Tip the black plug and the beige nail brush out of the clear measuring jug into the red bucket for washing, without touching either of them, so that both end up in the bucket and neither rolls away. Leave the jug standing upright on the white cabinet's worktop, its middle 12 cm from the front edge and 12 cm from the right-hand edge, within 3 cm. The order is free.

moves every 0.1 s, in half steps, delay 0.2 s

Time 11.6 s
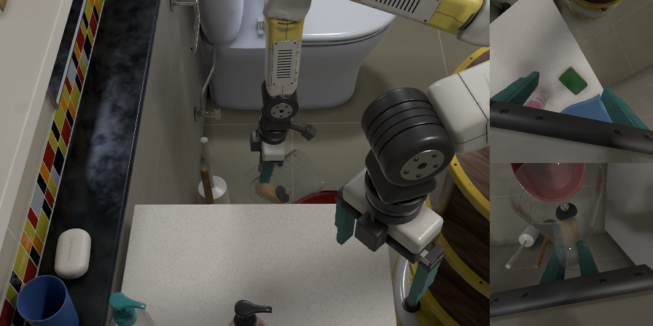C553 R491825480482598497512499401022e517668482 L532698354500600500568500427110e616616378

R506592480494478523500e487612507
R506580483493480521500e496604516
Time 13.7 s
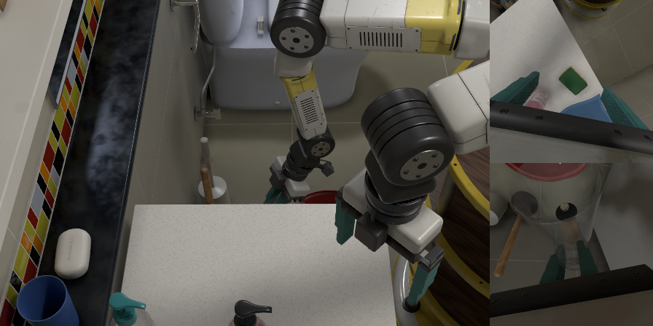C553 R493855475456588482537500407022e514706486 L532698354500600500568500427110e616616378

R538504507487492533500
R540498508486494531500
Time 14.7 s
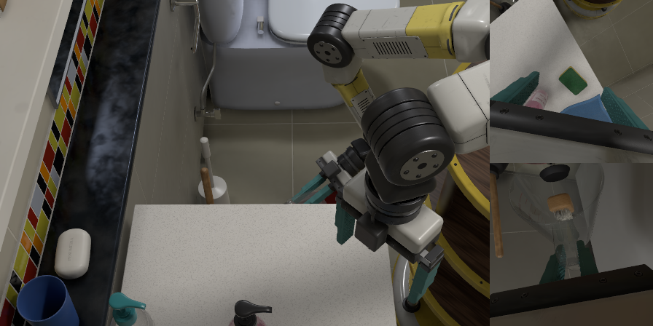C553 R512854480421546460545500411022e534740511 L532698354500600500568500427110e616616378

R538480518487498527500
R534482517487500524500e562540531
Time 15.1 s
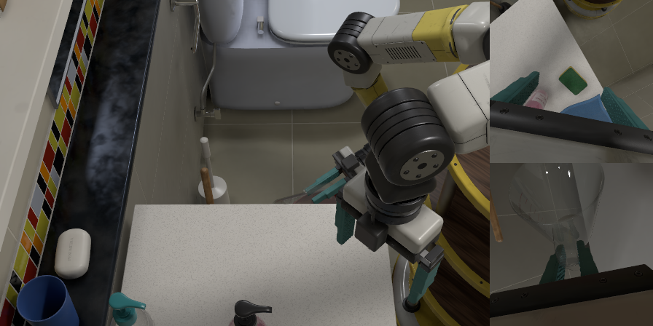C553 R520851484414525455547500412022e545751516 L532698354500600500568500427110e616616378

R513492507496500510500e531512517
Re516506507
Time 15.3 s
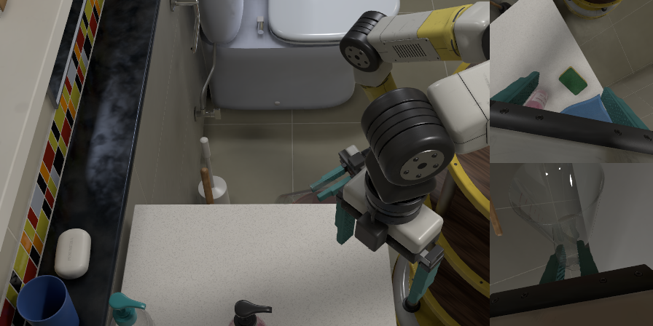C553 R523849485413516454547500412022e555755522 L532698354500600500568500427110e616616378

hold
hold
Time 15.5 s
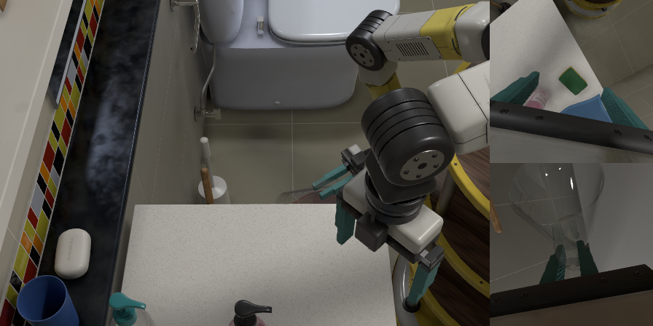C553 R524849486412514454547500412022e556755523 L532698354500600500568500427110e616616378

R496486501501500496500
R489474506504502493500
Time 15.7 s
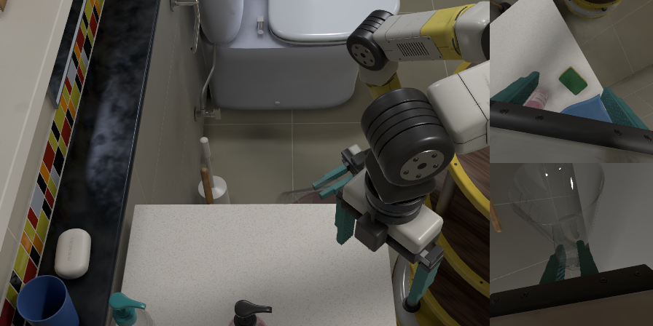C553 R524849486412514454547500411022e557756523 L532698354500600500568500427110e616616378

R477454511508502486500
R469434514511502477500
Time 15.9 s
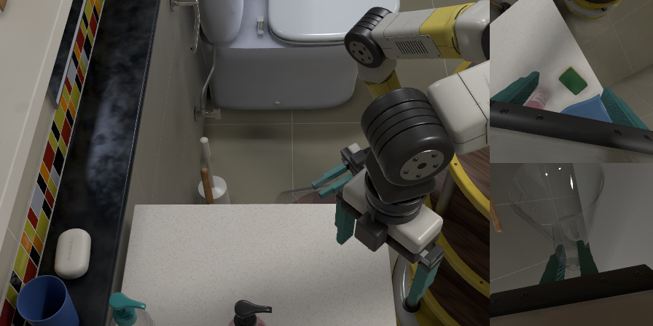C553 R523847486413517454546500411022e556754524 L532698354500600500568500427110e616616378

R462420516514504472500
R460412514514506469500
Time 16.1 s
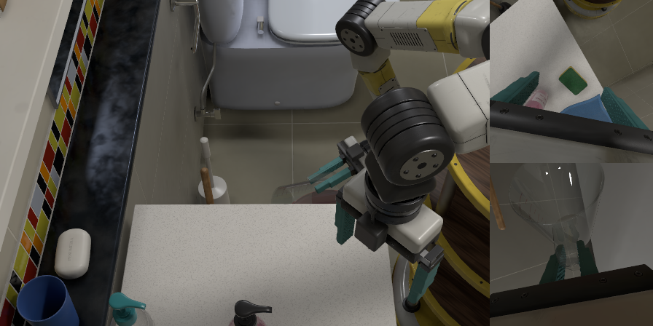C553 R520841487413525456545500411022e551746525 L532698354500600500568500427110e616616378

R462410513514508469500
R465412510514508469500
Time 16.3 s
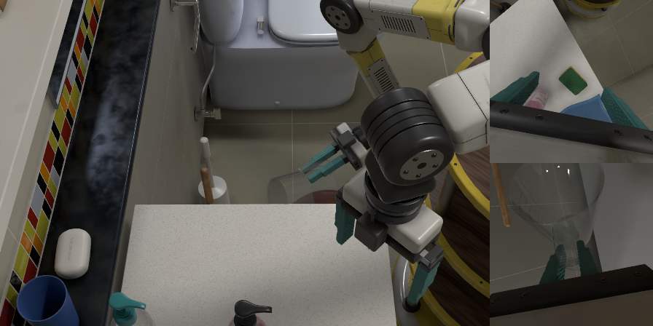C553 R515832489416538460543500410022e542731527 L532698354500600500568500427110e616616378

R468412507511510469500
R469412506511512469500
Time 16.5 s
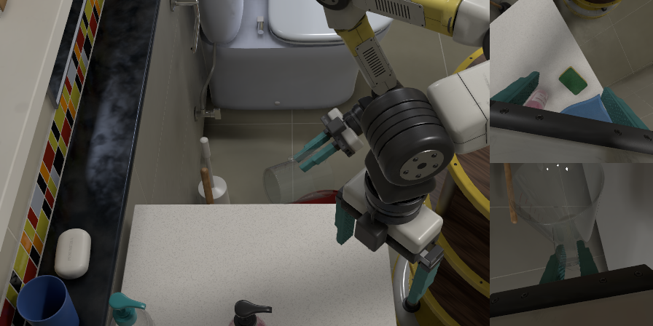C553 R511823491421550465540500408022e534712525 L532698354500600500568500427110e616616378

R470412502511512469500
R475412497511514469500
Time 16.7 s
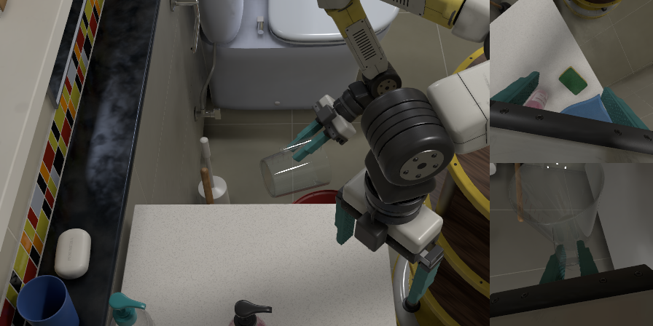C553 R508813491426561471536500407022e529694520 L532698354500600500568500427110e616616378

R479410493508516469500
R482410490508518469500
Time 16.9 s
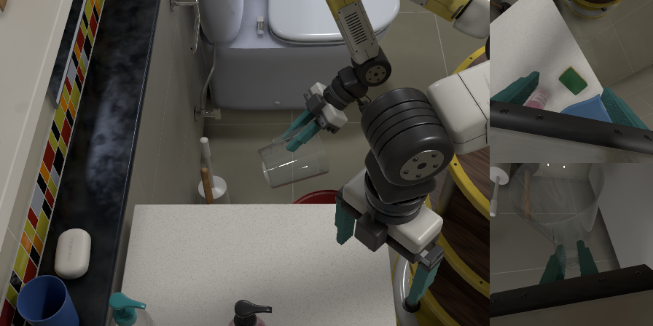C553 R504804491434571478532500405022e527675512 L532698354500600500568500427110e616616378

R486408486507520470500
R490406479506522472500
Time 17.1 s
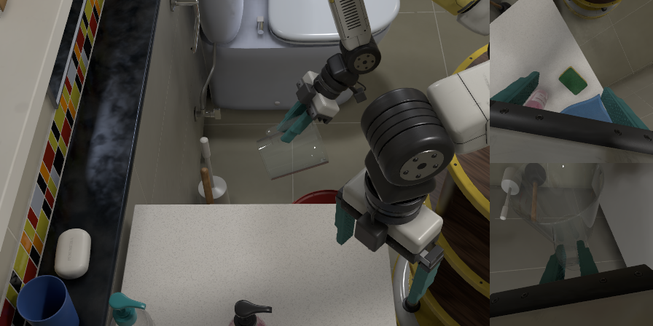C553 R502792490444582486524500403022e531649497 L532698354500600500568500427110e616616378

R491406472504522473500
R494408466503522472500
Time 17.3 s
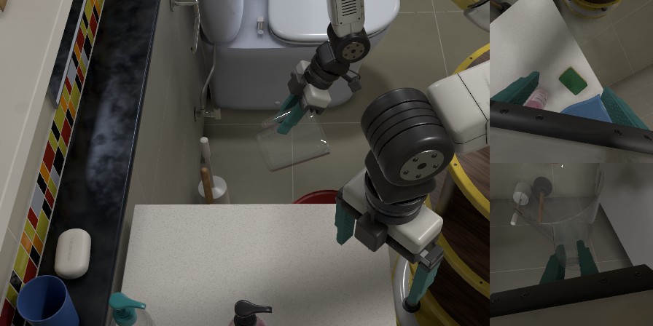C553 R501784489450586491517500402022e535641492 L532698354500600500568500427110e616616378

R498408462501524470500
R500408455500526472500
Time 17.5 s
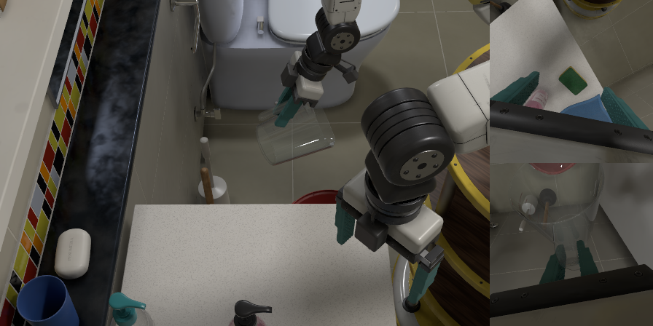C553 R501772484462593497507500400022e548623482 L532698354500600500568500427110e616616378

R501408448500526475500
R503410443497524475500
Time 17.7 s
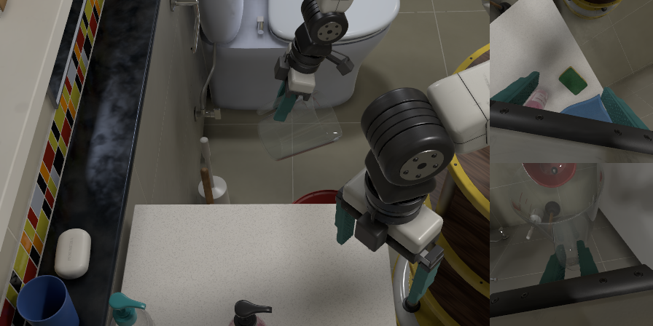C553 R501764481470596500499500400022e553619480 L532698354500600500568500427110e616616378

R504414439494524475500
R505418435494526475500
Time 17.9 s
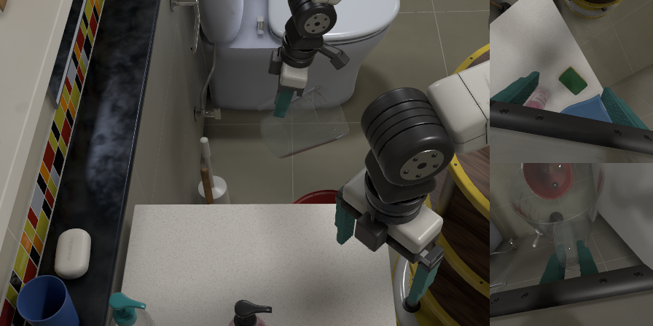C553 R501754474480598502489500401022e561614475 L532698354500600500568500427110e616616378

R505420429494526475500
R508424426491526475500
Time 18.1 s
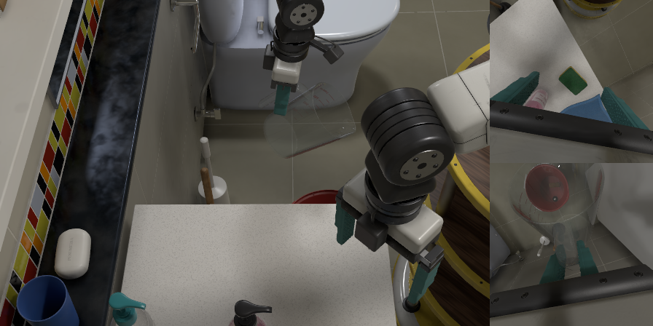C553 R502745468490600501480499402022e566611473 L532698354500600500568500427110e616616378

R510428422491526475500
R511434421490526476500
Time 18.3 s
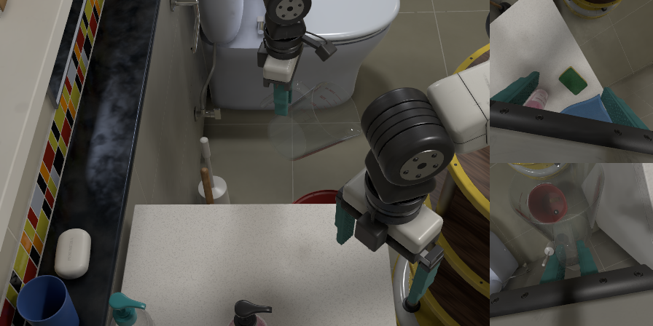C553 R504735458503600499468500405022e568609470 L532698354500600500568500427110e616616378

R511440418487526476500
R512446417486528477500
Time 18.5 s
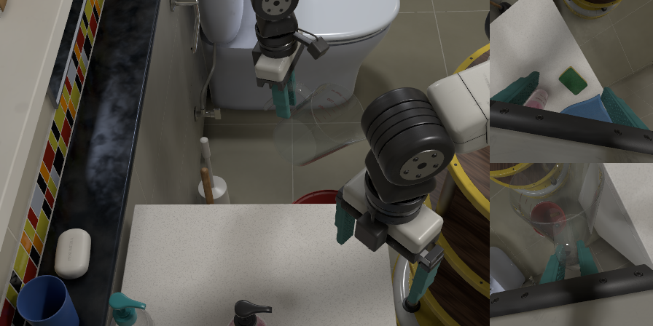C553 R505729451510599496461500408022e568609469 L532698354500600500568500427110e616616378

R512456417486528477500
R514464418484526479500
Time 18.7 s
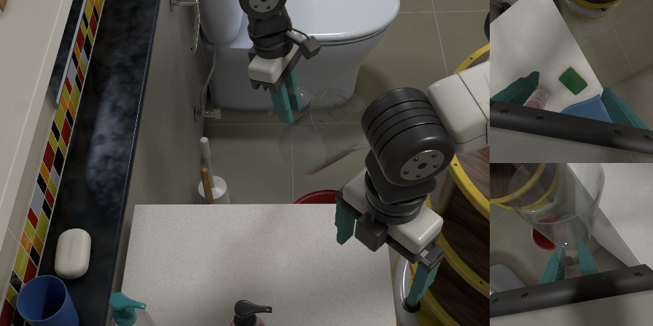C553 R506723442518598490451500413022e568609468 L532698354500600500568500427110e616616378

R511476421483528480500
R511488424484528482500
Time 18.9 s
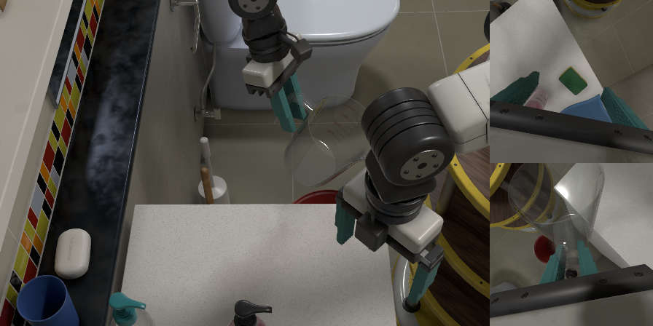C553 R508718433525595482442500418022e566610467 L532698354500600500568500427110e616616378

R510504428483528483500
R507516431480528483500
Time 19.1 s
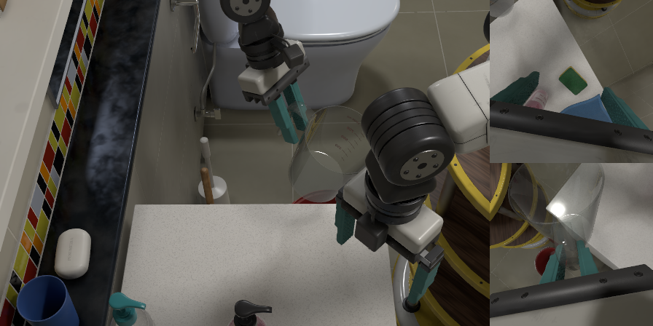C553 R509716424529592474434500425022e564611466 L532698354500600500568500427110e616616378

R503532435480528483500
R497548438480528486500
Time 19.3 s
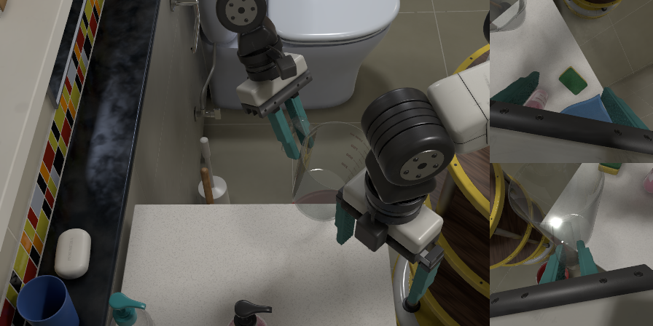C553 R510717416532588465426500433022e561612465 L532698354500600500568500427110e616616378

R497562443482526490500
R497570452484522493500
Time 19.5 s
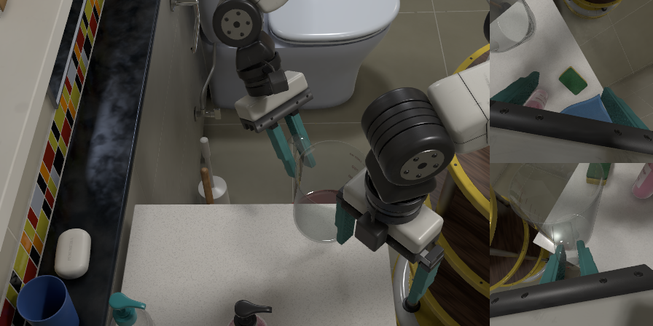C553 R509723407533582453418500443022e555616464 L532698354500600500568500427110e616616378

R500564469490514496500
R501550487
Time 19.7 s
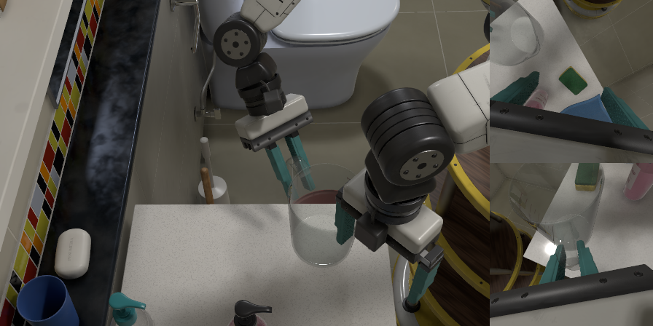C553 R509729402532579447414500449022e552618463 L532698354500600500568500427110e616616378

R501530499
R501514501500500500500
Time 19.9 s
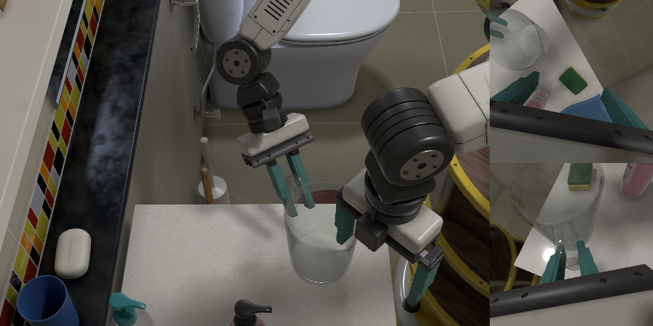C553 R509736399531577443412500452022e548621463 L532698354500600500568500427110e616616378

hold
hold
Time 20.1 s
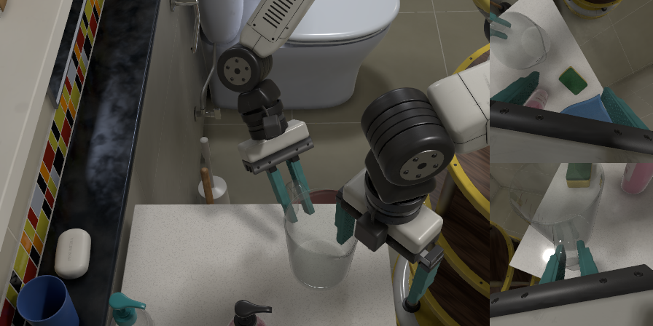C553 R509739399530577443412500452022e546623462 L532698354500600500568500427110e616616378

R503498500500500500528
hold
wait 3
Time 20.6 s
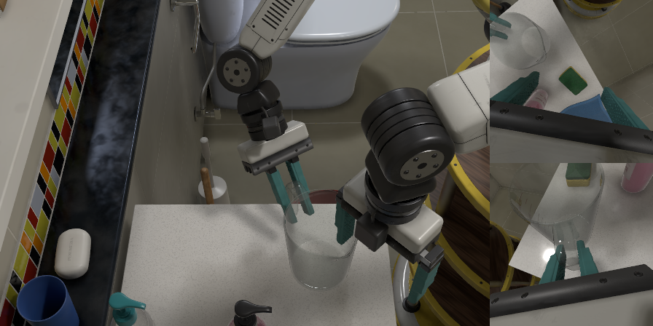C553 R509739399531577444412500453022e545624462 L532698354500600500568500427110e616616378

hold
R501498501500500500520
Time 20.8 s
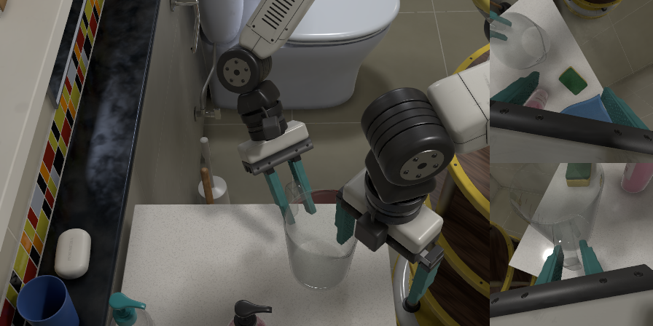C553 R509739399531577444412500453041e545624462 L532698354500600500568500427110e616616378

R499490510501500501500
R492480523503500503500
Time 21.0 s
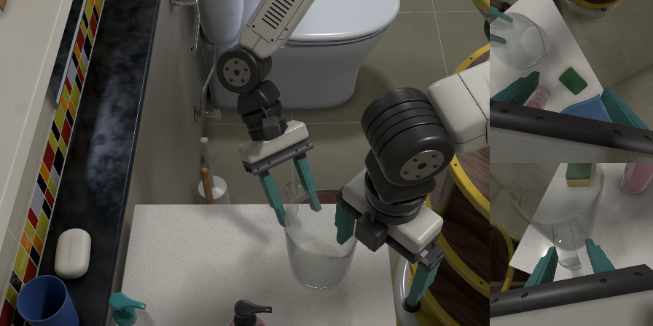C553 R509739399531577443412500453050e545624462 L532698354500600500568500427110e616616378

R480462540509500506500
R472448557513500507500
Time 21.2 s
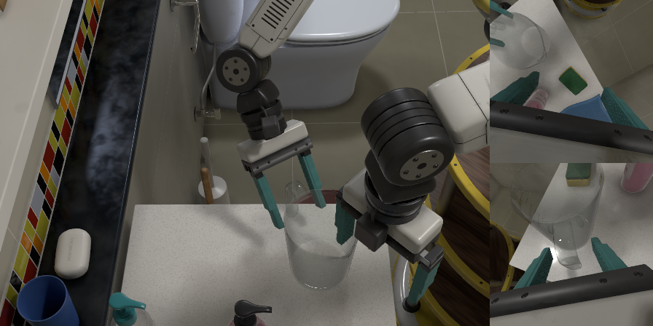C553 R508738400531577444412500452070e546623463 L532698354500600500568500427110e616616378

R466438568517500508500
R465436572518500510500
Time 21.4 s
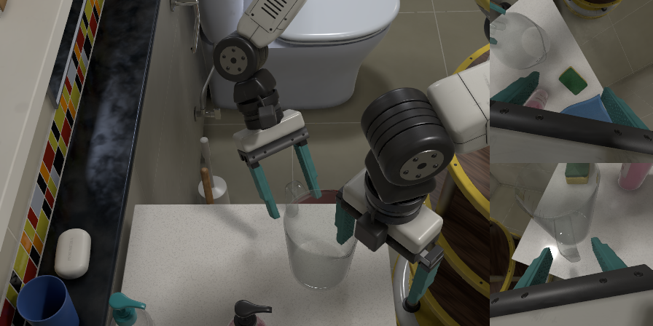C553 R506735404529579446412500453070e548621463 L532698354500600500568500427110e616616378

R466440571520500511500
R469446565520500508500
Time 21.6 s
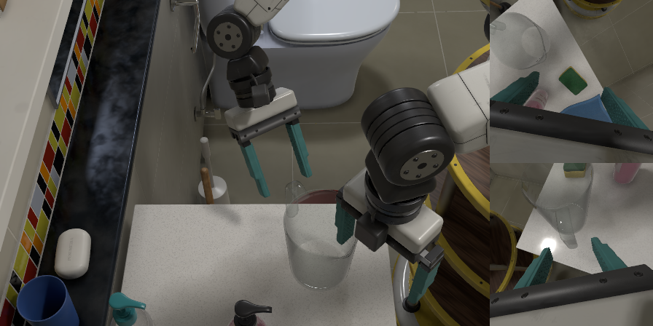C553 R502728412526583451412500453070e552618464 L532698354500600500568500427110e616616378

R478458548516500507500
R486474531510500504500
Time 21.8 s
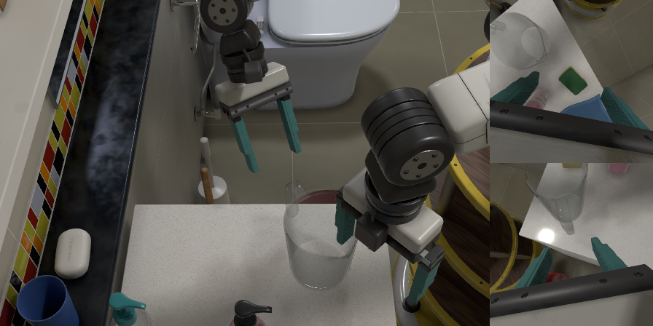C553 R497720422522588459412500453070e557615465 L532698354500600500568500427110e616616378

R494488514
R500496503501500501500
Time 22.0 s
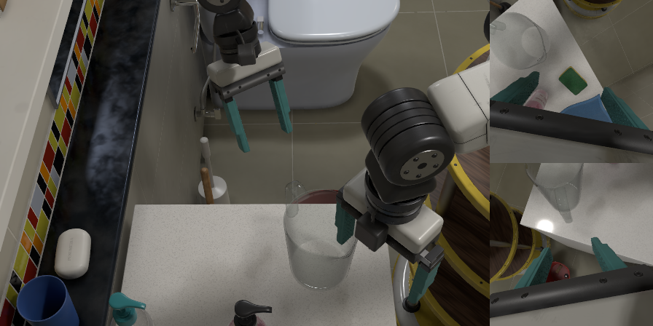C553 R495716426520590462412500453070e558614465 L532698354500600500568500427110e616616378

hold
hold
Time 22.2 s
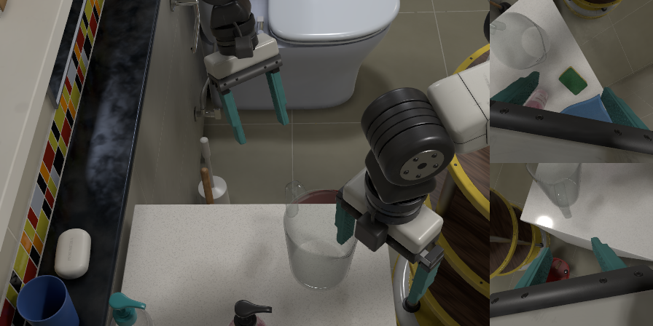C553 R493715427520591464412500453070e559614466 L532698354500600500568500427110e616616378

hold
hold
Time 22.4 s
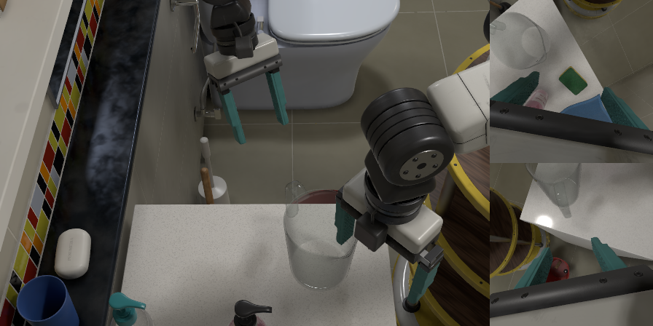C553 R494715427519591464412500453070e559614466 L532698354500600500568500427110e616616378

hold
R504498499
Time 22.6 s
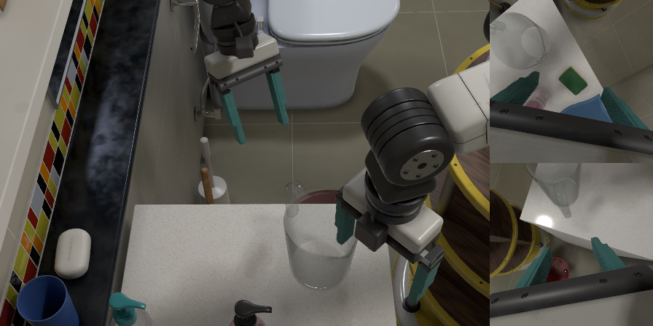C553 R494715427519591464412500453070e559614466 L532698354500600500568500427110e616616378

hold
hold
